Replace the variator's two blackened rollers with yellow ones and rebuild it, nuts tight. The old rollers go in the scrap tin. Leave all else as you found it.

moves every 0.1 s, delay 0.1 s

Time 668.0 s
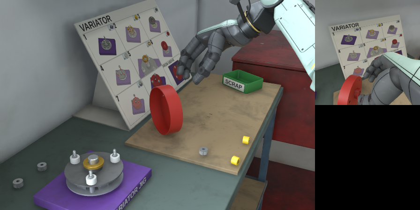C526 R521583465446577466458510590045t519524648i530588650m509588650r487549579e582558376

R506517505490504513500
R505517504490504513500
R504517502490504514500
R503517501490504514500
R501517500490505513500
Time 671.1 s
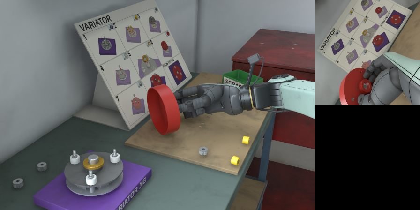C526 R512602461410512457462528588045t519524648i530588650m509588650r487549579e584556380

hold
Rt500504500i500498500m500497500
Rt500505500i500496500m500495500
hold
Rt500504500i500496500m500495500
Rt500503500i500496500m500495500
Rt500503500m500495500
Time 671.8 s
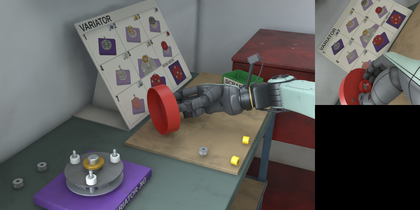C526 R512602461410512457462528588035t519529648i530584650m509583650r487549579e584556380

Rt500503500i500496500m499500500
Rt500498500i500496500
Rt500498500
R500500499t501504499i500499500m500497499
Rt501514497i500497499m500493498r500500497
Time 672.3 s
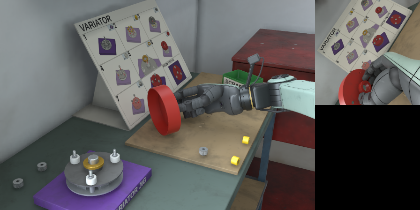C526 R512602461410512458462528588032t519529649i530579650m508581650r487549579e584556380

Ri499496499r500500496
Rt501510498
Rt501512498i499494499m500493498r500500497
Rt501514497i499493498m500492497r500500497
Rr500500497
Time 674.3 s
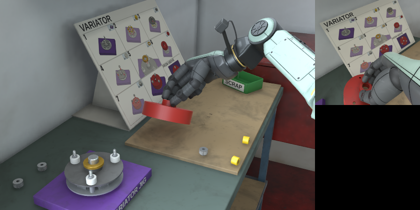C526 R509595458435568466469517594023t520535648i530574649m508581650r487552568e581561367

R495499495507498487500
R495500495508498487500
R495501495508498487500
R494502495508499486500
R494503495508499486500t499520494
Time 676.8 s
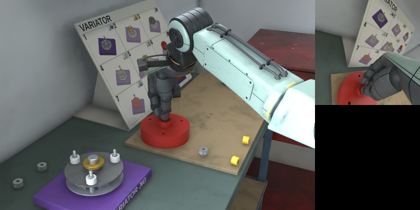C526 R504602453503600502467499595000t519548649i531567650m508564650r487548580e568562359

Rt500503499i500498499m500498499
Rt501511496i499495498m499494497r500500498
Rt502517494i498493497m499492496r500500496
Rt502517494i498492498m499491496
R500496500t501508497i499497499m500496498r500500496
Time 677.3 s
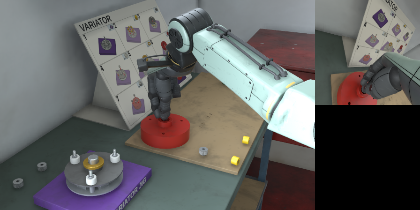C526 R504602453503600502467499595000t520552648i530563649m508562649r487548577e568562359

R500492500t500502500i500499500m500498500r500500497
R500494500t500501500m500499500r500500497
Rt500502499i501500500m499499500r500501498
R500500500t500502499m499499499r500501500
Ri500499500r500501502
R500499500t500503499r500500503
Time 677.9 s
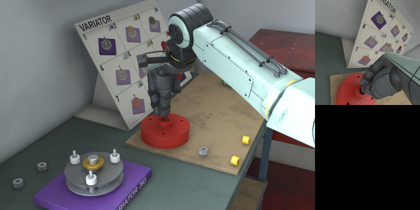C526 R504600453503600502467499595000t520550649i531563650m508562650r487549573e568562359

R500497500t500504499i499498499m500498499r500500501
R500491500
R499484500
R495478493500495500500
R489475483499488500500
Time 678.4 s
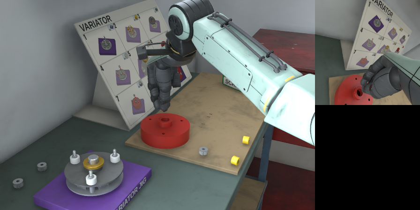C526 R503595453503600502466499594000t520551649i531563650m508562650r487549574e568561360

R481481471499484501500
R475491461499483501500i500499500
R472498456499484500500t500498500i500503501m500503500r500500501
R471499456499484500500t500486501i501514501m501514501r500499503
R471500456499484501500t500476500i502523501m500521500r500499505
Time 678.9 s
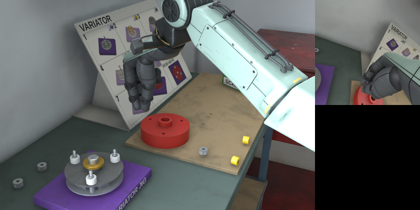C526 R491588434502600502440499580000t520550649i531565650m508564650r487549575e568562355

R471500456498484501500t500476500i500519500m500522500
R471501456498484501500i499512499
R472502457499484501500r500500501
R475505462499485500500t500498500
R479508468498486500500i500501500
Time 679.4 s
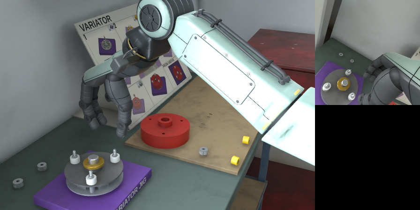C526 R475589410501600502419499559043t520525649i531587650m508588650r487548579e567563349

R485511478498489501500
R492514488499492501500
R497510495499495501500
hold
hold
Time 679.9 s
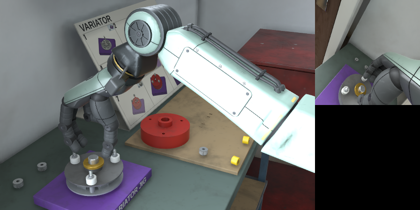C526 R469594402500600500411500545044t520524649i531587650m508588650r487548580e567564348

R500504501
R500508501
R501512500
R500514500
R500515500
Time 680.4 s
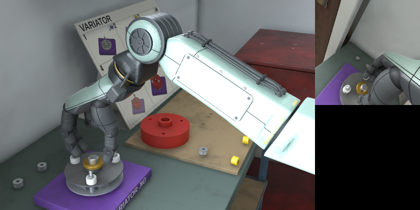C526 R470598402500600500411500545044t520524649i531587650m508588650r487548580e567564347

R500512500
R501507500
hold
hold
Rt500503500i500498500m501498500
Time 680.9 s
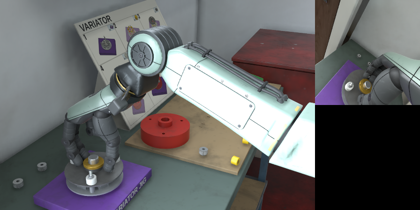C526 R470602402500600500411500545044t520524649i531587650m508588650r487548580e569564346

Rt500506500i500495500m501495500
hold
Rt500505500i500495500m500495500
Rt500499500i500501500m500495500
Rt500503499i500498499m500498499
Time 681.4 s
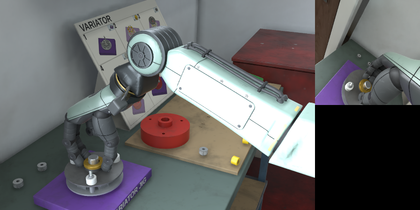C526 R470602402500600500411500546035t520529649i531583650m508583650r487548580e569564346

Rt500508498i499496499m500497498r500501497
Rt501514497i499493499m500495498r500500496
hold
Rr500500497
Rm500494498r500500497
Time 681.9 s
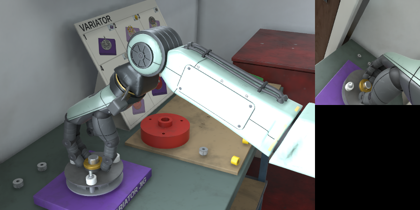C526 R470602402500600500411500545033t520531648i531583650m508583650r487548576e569564346

Rr500500497
Rr500501497
R499499500r500501497
R499493500
R500485499r500501497
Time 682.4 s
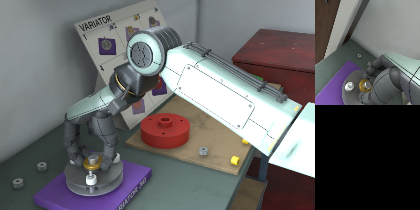C526 R470602402500600500411500545033t520531648i531583650m507582650r487549571e568564346

R500478499
R502474502500501500500t500508498i500496499m501496499r500501498
R509477513500505499500r500501498
R517483526500509499500i499495499m500496499
R524490536500511500500i499496499r500501499
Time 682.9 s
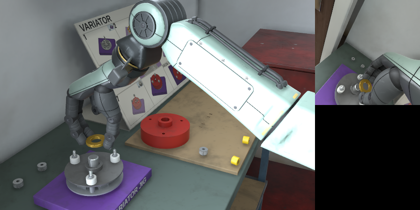C526 R472590406500600500413500550033t519530648i531582650m508583650r487551568e567564348

R529496542500511500500
R531499543500511500500
R531500543500511500500t501510498i499495499
R531500543500511499500t501511498m500495499
R530500544501511499500t501512498i499494499
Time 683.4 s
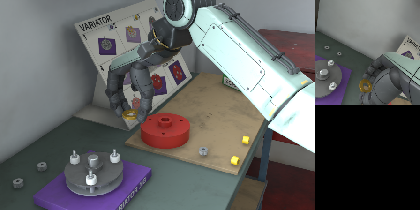C526 R489588429499600499426500567033t519530648i531582650m508583650r487552567e569563353

R530502543501512500500m500494498
R529506541501512500500
R523515533501511499500
R516522523501511499500
R508522512501508500500
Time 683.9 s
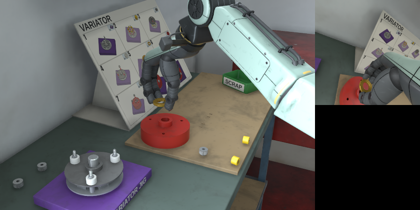C526 R504593450500600499442500582033t519531649i531582650m508582650r487552567e570562360

R503518504501505500500
R500510500
Rt501510498i499495499m500495499
R500500500t501508498i499496499m500496499
hold
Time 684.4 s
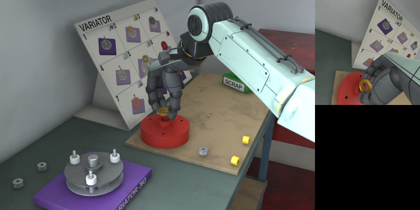C526 R505599452500600500448500585033t519531649i531582650m508582650r487552567e571562359

R500501500
R500504499
R500506499
R500508500
R500508500
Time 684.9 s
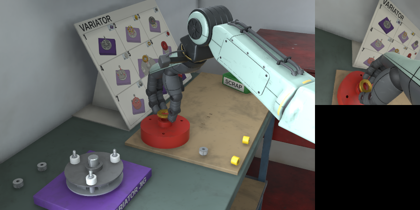C526 R505601452500600500448500585033t519530648i530583650m508583650r487552567e572562359

R500508500
R500506500500501500500t501506499i500497499m500497499
R500503500t500502500i500499500m500499500
R499501500500500500500t500499500i500501500m500501500
hold
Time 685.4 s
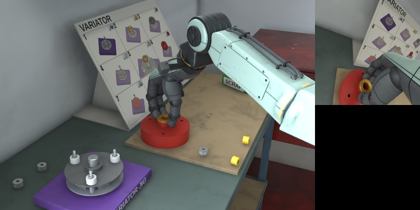C526 R505604452500600500448500586035t519529649i531583650m508583650r487552567e572563358

R500500500t500499500i500501500m500501500
Ri500501500m500501500
Rt500497500i500503500m500504500
Rt500496500i500504500m500504500
Rr500499501
Rr500498506
hold
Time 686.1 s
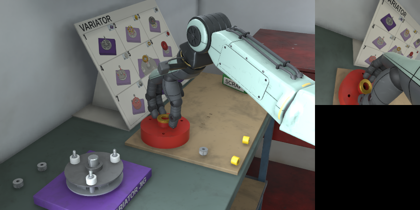C526 R505604452500600500448500586044t519525649i531588650m508588650r487552567e572563359

Rr500499506
Rr500499507
Rr500499506
hold
R500499500r500500502
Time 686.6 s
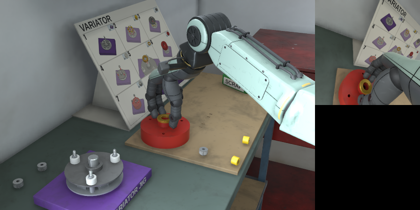C526 R505604452500600500448500586045t519524649i531588650m508588650r487549578e572562359

R500494500
R500487500
R500480500
R499476498500501500500
R491473491500507500500
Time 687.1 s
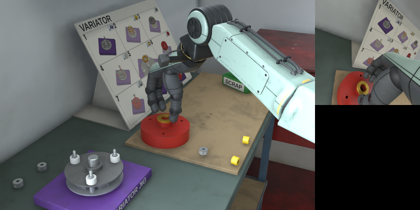C526 R505599452500600500448500586045t519524649i531588650m508588650r487549580e571562359

R482474483499512500500
R472482473499515499500
R464492465500516499500t500502500i500498500m500498500
R460497462500516500500t500505500i500495500m500494500
R460499461500515500500i500495500
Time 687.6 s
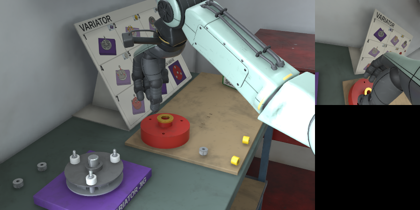C526 R494588441500600500468500595044t519524649i531588650m508588650r487549580e565561357

R461500462500514500500t500505500i500495500m500494500
R461500462499514500500t500504500i500495500m500496500
R461501462499514499500t500504500i500496500
R462501463500514499500t500501500i500499500
R467504467500514500500t501506499i500497499m500496499r500500498
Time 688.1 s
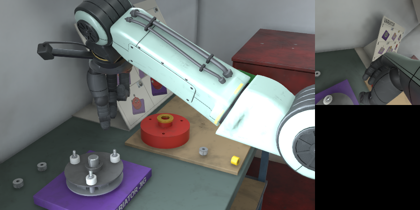C526 R472588420500600500497500600029t519531649i531580650m508580650r487549580e550557352

R473508473499513501500t500500499i500499500m500499500r500499500
R482512483499510500500t500504499i500497499m500498499r500500499
R491513491499507500500t500499500i500501500m500502500r500500501
R497508497
Rt500499501
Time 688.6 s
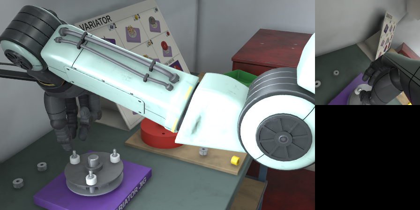C526 R459593407500600500519500598023t520535648i531577649m508577649r487548579e538552350

R500500500
hold
hold
R500503500
R500507500
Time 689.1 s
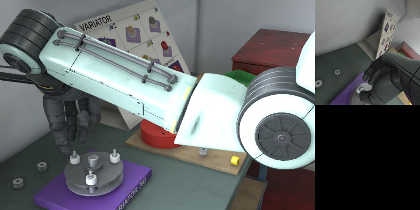C526 R459594407500600500519500598026t520534649i531579649m508579650r487549580e537552350

R500512500
R500516500
R500516500
R500512500
R500507500
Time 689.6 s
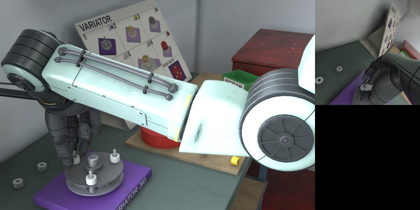C526 R459602407500600499519500598026t520534649i531579649m508579650r487549580e538552349

hold
hold
Rt500502500m500499500
Rt500505500i500497500m500495500
hold
Rt500505500i500496500m500495500
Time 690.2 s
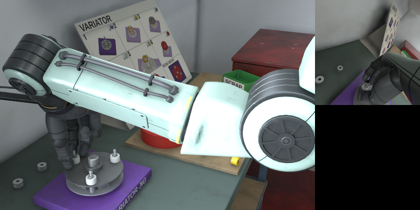C526 R459602407500600499519501598024t520535649i531578650m508578650r487549580e538552349

Rt500505500i500496500m500495500
Rt500505500m500495500
Rt500505500i500496501m501500500
Rt500505500i500496501m500501500
Rt500501499i500498500
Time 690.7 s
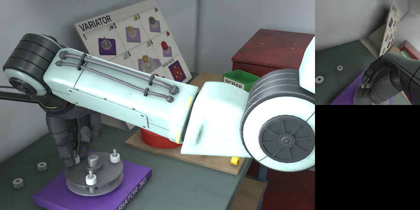C526 R459602407500600499519501598013t520541649i531573650m508572650r487549580e538552349

Rt500506498m500495499
Rt501510497i499496498m500492498r500500497
Rt501512496i499495498m500492497r500500496
Rt501513496i499495498
Ri499495498r500500497
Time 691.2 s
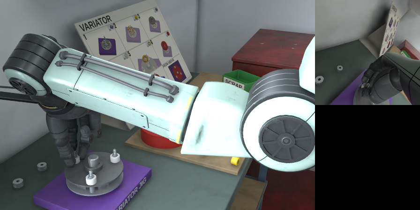C526 R459602407500600499519501598010t520542649i531572650m508571650r487549577e538552349

Rr500500497
Rr500500497
Rr500501497
R500499500r500501497
R500491500
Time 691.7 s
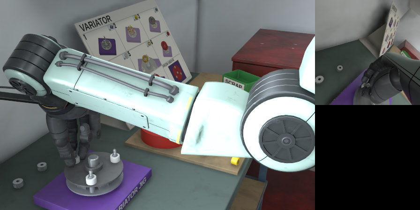C526 R459602407500600499519501598009t520543649i531572650m508571650r487549572e539552349

R500482500r500501497
R499474500
R502470501
R516477503500497500500r500501498
R531487505500493499500
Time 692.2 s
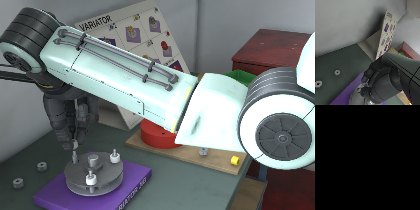C526 R459592407500600500519500598009t520543649i531572650m508571650r487550569e538552350

R543495506500492499500
R549499507500491500500
R551501508500491500500
R550501508500492500500
R550501507500492499500
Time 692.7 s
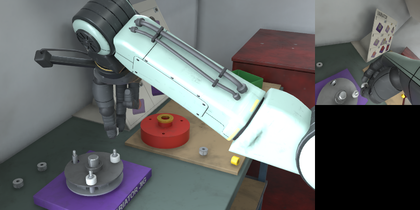C526 R482588410500600500503500600009t520543649i531572650m508571650r487551567e558562347

R550502507500491499500
R548510507500490500500
R543519507500489500500
R531532505501489499500
R518542503501490499500
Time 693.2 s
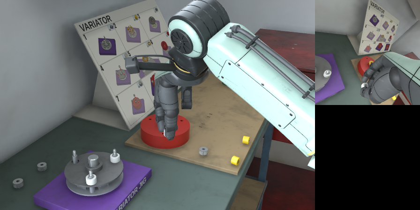C526 R508592414499600499484500599009t520543649i531572650m508571650r487551567e582567338

R508542501500492500500
R502537500500494500500
R499527499
R499517499
R499510500
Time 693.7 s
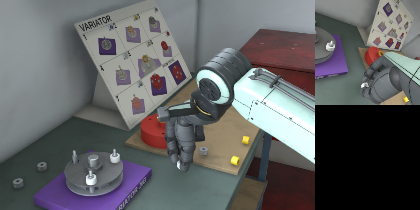C526 R513612415501600499471501596009t520543649i531572650m508571650r487551567e590567332

R500507500t500509498i499496499m500495498
R500504500t500503499i500499499m500498499
Rt500499500i500501500m500501500
hold
Rt500499500i500501500m500501500
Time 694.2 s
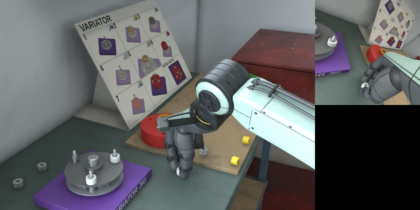C526 R513615415500600500471500596012t520541649i531573650m508572650r487551567e591567331

Ri500501500m500501500
Rt500497500i500503500m500503500
Rt500492500i500507500m500507500r500499504
Rr500497507
Rt499495500i500503500m500504500r500497508
Ri500499500r500499507
Rm500499500r500500506
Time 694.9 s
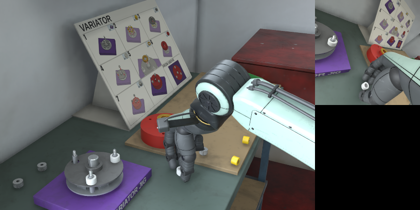C526 R513616415500600500471500596027t520533649i531580650m508579650r487548573e591567331

hold
hold
R500489500
R500477500500499500500
R500468500
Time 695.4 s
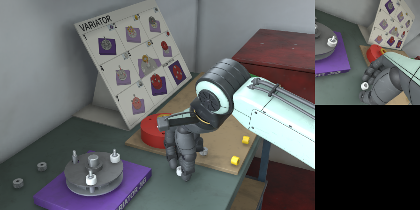C526 R513614415500600500471500596026t519533649i531578650m508578650r487548579e591567331

R498463500500499500500
R491459499500498500500
R482459497500497500500
R468468494500497500500
R457481491499497499500
